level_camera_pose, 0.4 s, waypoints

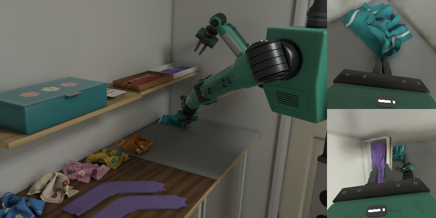R 197 251 1896, -39 80 46, 79 55 -28, 20. L 134 670 1864, -13 80 58, 98 0 22, 5. Base. Camera 689, 1 30 96, 100 -3 0
R549563724461580546579555472020 L534668716487580558598500522005 B500500500

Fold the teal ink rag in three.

R550564723 L534667714487580558598500522006
